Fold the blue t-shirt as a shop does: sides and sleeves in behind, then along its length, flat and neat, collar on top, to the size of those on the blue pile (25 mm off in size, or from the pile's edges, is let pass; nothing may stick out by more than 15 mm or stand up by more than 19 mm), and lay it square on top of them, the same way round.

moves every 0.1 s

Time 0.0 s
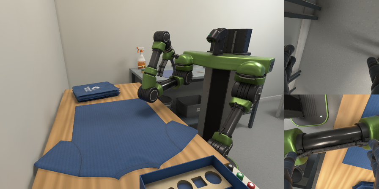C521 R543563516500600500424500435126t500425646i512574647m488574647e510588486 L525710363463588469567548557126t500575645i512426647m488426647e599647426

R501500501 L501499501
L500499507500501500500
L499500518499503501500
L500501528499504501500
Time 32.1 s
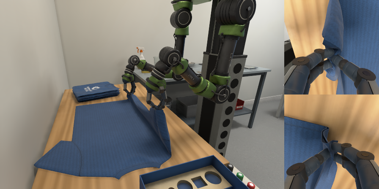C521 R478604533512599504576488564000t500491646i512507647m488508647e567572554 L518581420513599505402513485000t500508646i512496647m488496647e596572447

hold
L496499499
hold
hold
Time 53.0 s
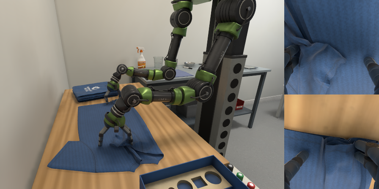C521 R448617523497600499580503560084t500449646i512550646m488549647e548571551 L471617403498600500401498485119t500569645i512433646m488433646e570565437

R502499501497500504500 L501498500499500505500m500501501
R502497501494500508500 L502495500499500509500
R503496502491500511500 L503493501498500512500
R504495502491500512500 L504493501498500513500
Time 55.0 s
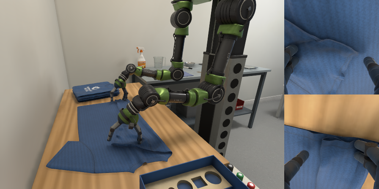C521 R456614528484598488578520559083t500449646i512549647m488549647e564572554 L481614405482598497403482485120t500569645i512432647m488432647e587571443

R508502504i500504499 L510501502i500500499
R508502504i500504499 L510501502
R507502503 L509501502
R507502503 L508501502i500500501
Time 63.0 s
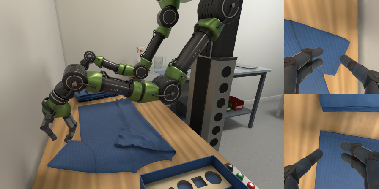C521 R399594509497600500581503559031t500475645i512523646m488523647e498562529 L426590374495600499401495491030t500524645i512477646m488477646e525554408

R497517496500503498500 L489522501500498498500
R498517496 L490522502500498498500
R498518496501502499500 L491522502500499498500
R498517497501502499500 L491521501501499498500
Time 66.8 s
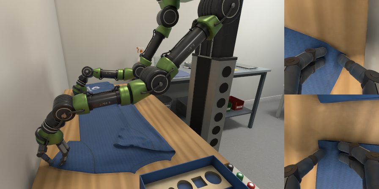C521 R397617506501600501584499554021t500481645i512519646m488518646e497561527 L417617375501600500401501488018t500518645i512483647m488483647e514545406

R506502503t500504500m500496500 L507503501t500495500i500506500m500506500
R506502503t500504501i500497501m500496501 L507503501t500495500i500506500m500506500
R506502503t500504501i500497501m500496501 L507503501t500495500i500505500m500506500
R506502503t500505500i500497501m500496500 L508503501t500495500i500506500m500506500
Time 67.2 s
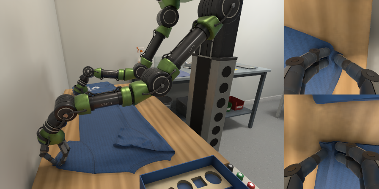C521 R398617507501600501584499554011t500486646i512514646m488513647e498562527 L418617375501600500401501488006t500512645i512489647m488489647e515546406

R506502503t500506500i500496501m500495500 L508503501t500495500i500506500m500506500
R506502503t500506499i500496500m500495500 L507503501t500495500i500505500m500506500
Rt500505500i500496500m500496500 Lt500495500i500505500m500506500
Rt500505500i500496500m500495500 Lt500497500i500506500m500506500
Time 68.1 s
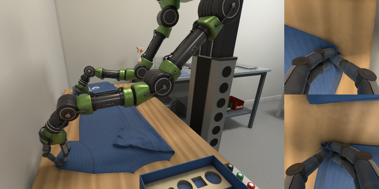C521 R399617508501600501584499554000t500488647i512506648m488505648e499563528 L420617375501600500401501488000t500508645i512497646m488496647e517548407

Rt500512495i500493496m500492496
Rt500520491i500488493m500486493
Rt500526486i500483490m500481490
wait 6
R501500500 L503498501
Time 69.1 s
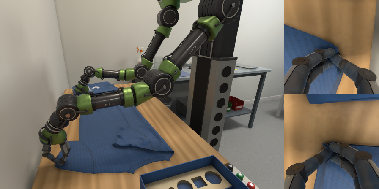C521 R399617508501600501584499555000t500490646i512504646m488504647e499563528 L420617375501600500401501488000t500508645i512497646m488496647e517548407

R502498500 L504494501500501500500
R502496501 L505489501
R503494501500500501500 L505484502500501501500
R503492501 L507479502
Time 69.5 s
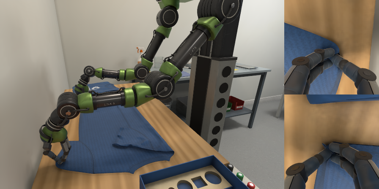C521 R399616508501600501584499555000t500491645i512504646m488504647e500563528 L421614375501600500401501488000t500508645i512497646m488496647e519550407

R504491501499500502500 L508476503500500502500
R504491502 L510474504499501502500
R504491502499500502500 L511474504
R503493502 L509480503
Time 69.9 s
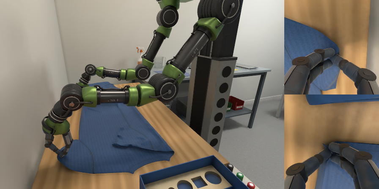C521 R400614508499600500584501555000t500491645i512504646m488504647e501564528 L423607376499600499401499489000t500508645i512497646m488496647e523553409

Ri500484492
L503495501
R501499500
hold
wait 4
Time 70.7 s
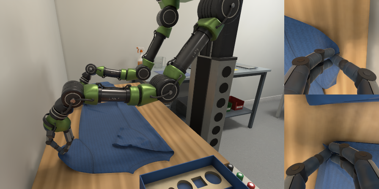C521 R400613508498600500584502555000t500491645i512504646m488504647e502564528 L424605377499600499401499489000t500508645i512497646m488496647e524554409

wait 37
L501498500
R502497500 L503494501500500501500
R503495501500500501500 L506488502
R504494501499500502500 L509483503500501502500
R505493502 L511480504499501502500
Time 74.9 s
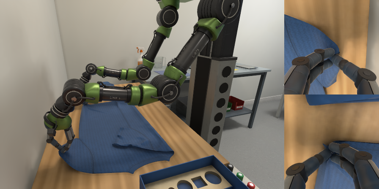C521 R401612508498600499584502555000t500491645i512504646m488504647e503564529 L425603377498600499401498490000t500508645i512497646m488496647e525555410

R505493502499500503500 L513479505499501503500
R506492502 L515478506499501503500
R506492502499500503500 L516478506499501503500
R506491502499500503500 L517477506499502503500
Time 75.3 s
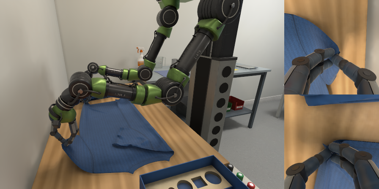C521 R402610509495600498584505555000t500491645i512504646m488504647e505565529 L429596379495600498401494491000t500508645i512497646m488496647e529558411

R507492503499499504500 L519477507499502503500
R508492503499499504500 L520476507499502503500
R508492503498499504500 L522476508499502504500
R509492503498500504500 L524477509499502504500
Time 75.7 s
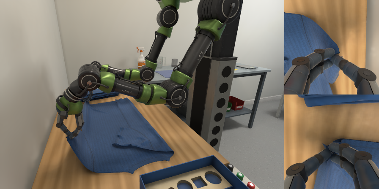C521 R404608510491600497583509555000t500491645i512504646m488504647e509567530 L435589381491600497401491493000t500508645i512497646m488496647e535561413

R510492503498500505500 L526478510498502504500
R510492503499500505500 L528479511498502504500
R511492504499499506500 L529479511498503505500
R511493504498499506500 L530481511498503505500
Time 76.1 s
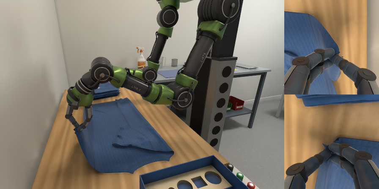C521 R406606510487599496582514555000t500491645i512504646m488504647e514568531 L441583384487599495401486495000t500508645i512497646m488496647e542565416

R511493505498499506500 L532483512498503506500
R512494505498500506500 L533485512497503506500
R512495505498500506500 L534486513497503506500
R513496504498500507500 L535488513497503506500
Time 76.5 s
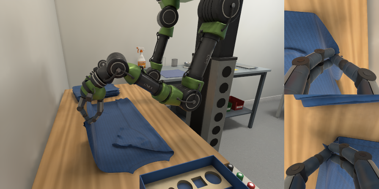C521 R410604512480598493581521555000t500491645i512503646m488504647e520570532 L452577388479598493402479499000t500508645i512497646m488496647e552569419

R513497504498499507500 L536491514497503506500
R513498504498499507500 L536494514497503506500
R513498505497499507500 L536497514497503506500
R513499505498500507500 L536499514497503507500
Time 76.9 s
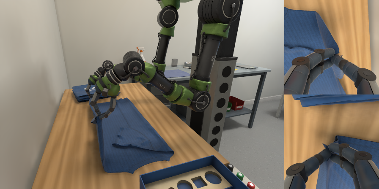C521 R413603513473596491578528555000t500491645i512503646m488504647e527571532 L462575392472596490404473503000t500508645i512497646m488496647e564571424

R513500505498500508500 L537501514497503507500
R513501505498500507500 L537504513497503507500
R513501505498499507500 L536506513497503506500
R513502505498499507500 L535509513497503506500
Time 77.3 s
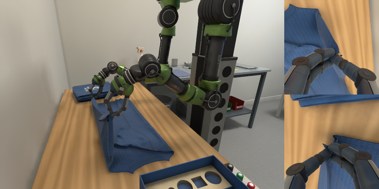C521 R417603515465593488576535555000t500491645i512503646m488504646e535572533 L473576396465593488406466507000t500508645i512497646m488496647e579572430

R513504505498499507500 L534512513497503506500
R512504505498500507500 L534514513497503506500
R511505504498500506500 L533516512497503506500
R511506504498500506500 L531518511497502505500
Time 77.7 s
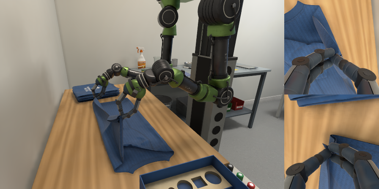C521 R420605516459590486573541555000t500491645i512503646m488504646e542572533 L483580400459590486409460512000t500508645i512497646m488496647e596570437

R510506504498500506500 L529520511497502505500
R510507504498500506500 L528522510497502505500
R509507504499500505500 L526523510497502505500
R509508503499499505500 L525524509497502504500
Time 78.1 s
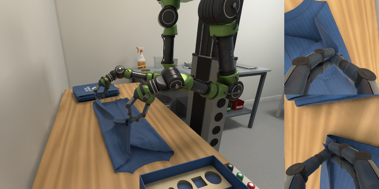C521 R423607517454587484570547554000t500491645i512503646m488504646e547572533 L492586403454587484412456515000t500508645i512497646m488496647e610565443

R509508503499499504500 L523525508498502504500
R508508503499500504500 L521526507498501504500
R507508503499500504500 L519526507498501503500
R506508502499500504500 L517526507498501503500
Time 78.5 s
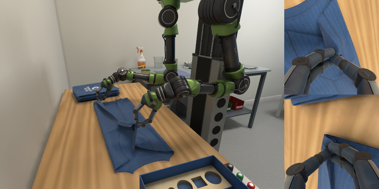C521 R425609518450585483568550554000t500491645i512503646m488504646e551572533 L498594406450585483414453518000t500507645i512497646m488496647e619560449

R505508502 L516525506498501503500
R505508501499500502500 L514525505
R504508501499500502500 L512525504499501502500
R504507501499500502500 L510524504499501502500
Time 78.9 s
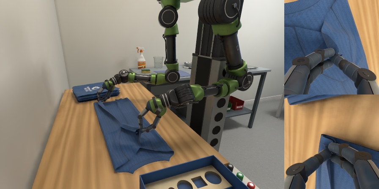C521 R427612518448583482566553553000t500491645i512503646m488504646e553571532 L502602407448583482415451519000t500507645i512497646m488496647e624556452

R504507501 L509523503
R503507501500500502500 L508522503
R503506501 L507520502499500501500
R502506501 L506519502
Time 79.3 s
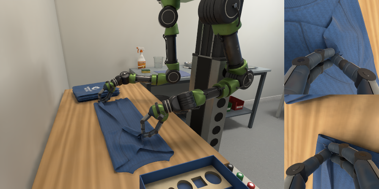C521 R427614519446582482565554553000t500491645i512503646m488504646e555571532 L505609408446582482416450520000t500507645i512497646m488496647e625555453

L504513501
hold
hold
hold
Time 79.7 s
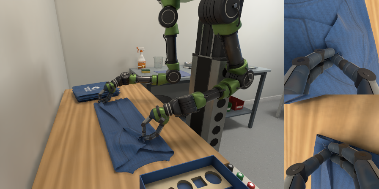C521 R428615519446582482565554553000t500491645i512503646m488504646e555571532 L505612409446582481416450521000t500507645i512497646m488496647e625555453

L501500500
hold
Rm500483491 Lt500478488i500517491
R501499500t500516491i500491495m500490494 L501499500t500485492i500510495m500511494
R501498500t500503497i500503499m500502498 L501498500t500499498i500497499m500498498
R502498501500500499500t500493500i500512501m500511500 L502498500500500499500t500508500i500489500m500489499
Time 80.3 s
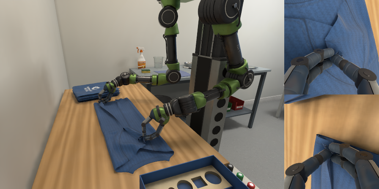C521 R428615519446582482565554553000t500491644i512505645m488506645e555571532 L506612409446582481416450521000t500508644i512495646m488494646e625555453

R502497501500500498500t500491501i500513501m500512501 L502497501501500498500t500510501i500487500m500488500
R505498502501499497500t500491501i500512501m500511501 L504498502502500497500t500510502m500489501
R507498502502500495500t500496501i500505501m500505501 L507498503502500495500t500504501i500495501m500495501
R509498503502500494500i500501500m500501500 L509499503503499494500t500501500m500499500
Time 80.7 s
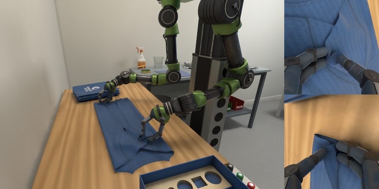C521 R429615519449584483567551554018t500482646i512517647m488517647e555571532 L507612409449584483414452520017t500517646i512484647m488483647e626555453

R510499504502500493500t500501500i500499500 L510499504503499493500
R511499504502500493500 L511499504503499493500
R511499504502500493500 L511499504503499493500
R511499504503500493500 L511499504503498493500
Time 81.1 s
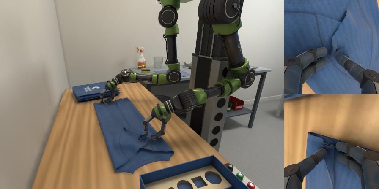C521 R433614521455588485570545555017t500483646i512516646m488516646e556571532 L510612411456588485411458517017t500517646i512483647m488484647e627554453

R511499504503500492500 L510499504503498493500
R511499504503500492500 L510499504503498493500
R511499504502500492500 L510499503503498493500
R510499505502500493500 L511499503503499493500
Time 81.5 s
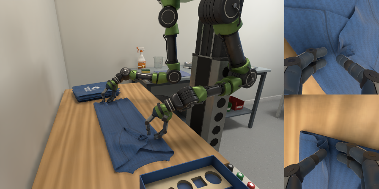C521 R436614522463592487574538556016t500483645i512516646m488516646e556571532 L513612412463592487408464514017t500517646i512483647m488484647e628553453

R510497505502500493500 L510498503503499493500
R507491503503500493500 L506492501503498493500
R504485502503500492500 L502485498503498493500
R501479501503500492500 L498479495503498493500
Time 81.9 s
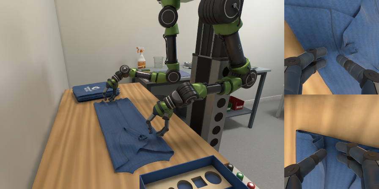C521 R438612523470595490576531557016t500483645i512516646m488516646e555571532 L515609412470595490405471512017t500517646i512483647m488484647e628554452

R500476501503500492500 L496477494503498492500
R499475501503500492500 L496475494503497492500
R500475501503500492500 L496475494503497492500
R500475501502500492500 L496475494503497492500
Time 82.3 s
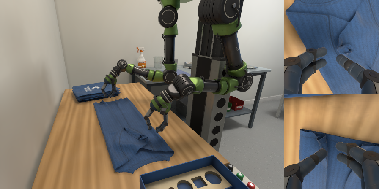C521 R438604523478597493578522558016t500483645i512516646m488516646e549572533 L514602411478597492403478508017t500517646i512483647m488484647e623557450

R500476501502500493500 L496476494503498493500
R500482501502500495500 L497482496502498495500
R500489501
hold
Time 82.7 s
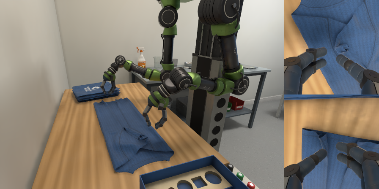C521 R438599524483598495579517558016t500483645i512516646m488516646e544572533 L513596409483598494402483506017t500517646i512483647m488484647e617561448

R501497500500500499500
R501499500
hold
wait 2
L500500500
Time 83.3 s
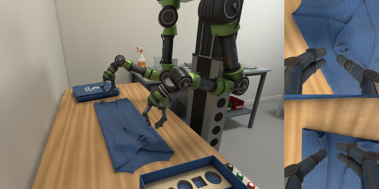C521 R438599524484599495580516558016t500483645i512516646m488516646e544572533 L513596409483598494402484506017t500517646i512483647m488484647e617561447

hold
hold
R500500499 L498501500501500499500
R498501498 L496502501501500498500
R496503497499500500500 L491504501501499497500
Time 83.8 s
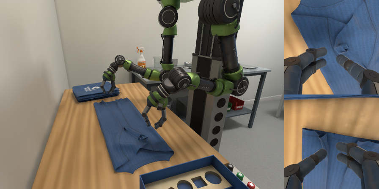C521 R438599524484599494580516558016t500483645i512516646m488516646e543572533 L512597410485599495401485506017t500517646i512483647m488484647e616562447

R494504495 L486505502501499496500
R492506494498500500500 L481507502502498495500
R490507493 L478508503502498493500
R489507492498500500500 L476509503502497492500
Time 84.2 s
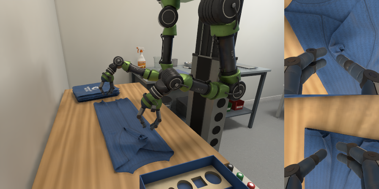C521 R435601522484598493580517558016t500483645i512516646m488516646e542572533 L507599410490599496401491504017t500517646i512483647m488484647e610565441

R488507491498500500500 L474509504502497492500
R488508491498500499500 L474509504502497492500
R488508491498500499500 L475509504502497493500
R489507492 L477508503502498493500
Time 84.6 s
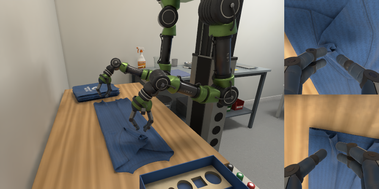C521 R432604519485598491580517558016t500483645i512516646m488516646e538572533 L500602411498600498400498501017t500517646i512483647m488484647e599569435

R491506493498500500500 L480507503502498494500
R494504495 L485505502502498495500
R496503497 L489503501
L494502501501499498500
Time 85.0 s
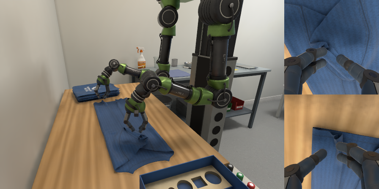C521 R429605517485598490580518557016t500483645i512516646m488516646e536572533 L494604412504600500400504498017t500517646i512483647m488484647e590571432

R499500499
hold
hold
hold
Lt500510500
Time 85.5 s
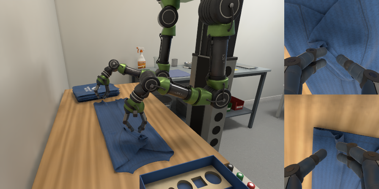C521 R429606517485598489580518557016t500483645i512516646m488516646e535572533 L493604412505600500400505498017t500517646i512483647m488484647e589571432

Lt500517502
Lt500523503
Lt500524502
Lt500523500
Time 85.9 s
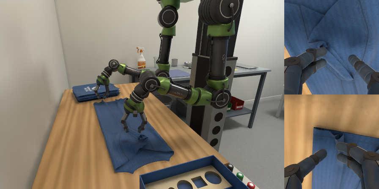C521 R429606517485598489580518557016t500483645i512516646m488516646e535572533 L493604412505600500400505498043t500544649i512483647m488484647e589571432

Lt500519499
Lt500515499
Lt500512499
Lt500510499
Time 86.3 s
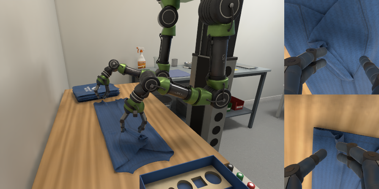C521 R429606517485598489580518557016t500483645i512516646m488516646e535572533 L493604412505600500400505498063t500563647i512483647m488484647e589571432

Lt500509499
Lt500509498
hold
hold
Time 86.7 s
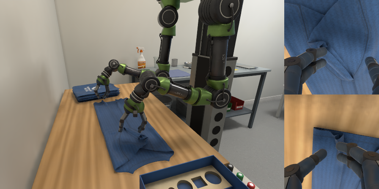C521 R429606517485598489580518557016t500483645i512516646m488516646e535572533 L493604412505600500400505498072t500572646i512483647m488484647e589571432

R498506499 L501505500
R496512499 L501511500
R496518499 L501516500
R498519499 L501518500
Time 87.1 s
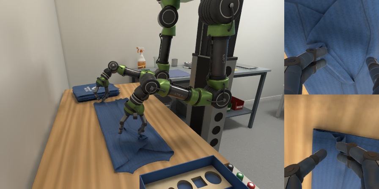C521 R428608517485598489580518557016t500483645i512516646m488516646e535572533 L493607412505600500400505498073t500573645i512483647m488484647e589571432

R500518500 L501517501
R503516500 L501515501
R504513502 L501513501
R506510503 L501512500
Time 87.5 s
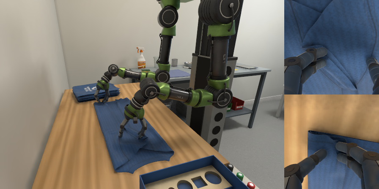C521 R428614517485598490580518557016t500483645i512516646m488516646e536572533 L493612412505600500400505498073t500573645i512483647m488484647e591571432

R507507504 L501510500
R508505504 L501509500
R509503504 L501507500
R510501505 L501506500
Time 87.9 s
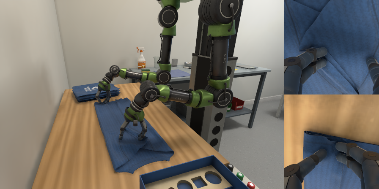C521 R430616518485598489580518557016t500483645i512516646m488516646e538572533 L493615412505600500400505498073t500573645i512483647m488484646e591571432

R511500505
R511499505 L500502500
R511500505m500501501
R511499505i500501501
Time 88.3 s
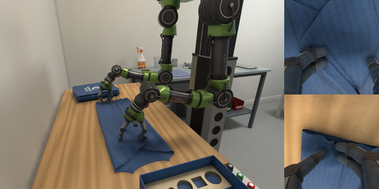C521 R433616520485598489580518557016t500483645i512515646m488516647e541572533 L493616412505600500400505498073t500574645i512483647m488484646e591571432

R510497505 L501501500
R509493504
R508486503
R506481502
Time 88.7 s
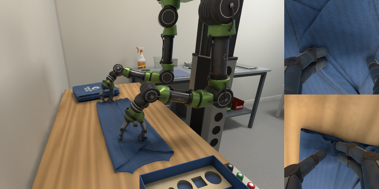C521 R436614521485598489580518557016t500483645i512516647m488516647e544572533 L493616412505600500400505498073t500574645i512483647m488484646e591571432

R504482501
hold
hold
hold
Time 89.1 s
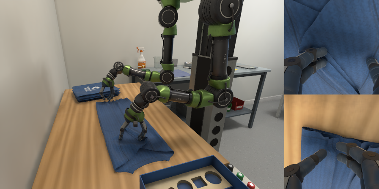C521 R436610521485598489580518557016t500483645i512516647m488516647e544572533 L493616412505600500400505498073t500574645i512483647m488484646e591571432

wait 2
Li500491499m500490500
hold
Li500490500m500489500
Li500488501m500488501
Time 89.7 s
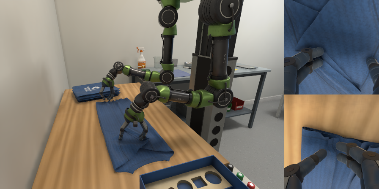C521 R436610521485598489580518557016t500483645i512516647m488516647e544572533 L493616412505600500400505498081t500573645i512476646m488476646e591571432

Li500488500m500488500
hold
Lm500494500
Li500497500
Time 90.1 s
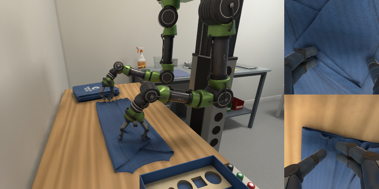C521 R436610521485598489580518557016t500483645i512516647m488516647e544572533 L493616412505600500400505498091t500573645i512465646m488466646e591571432

hold
hold
Li500484500m500484500
hold
Li500485500m500484500
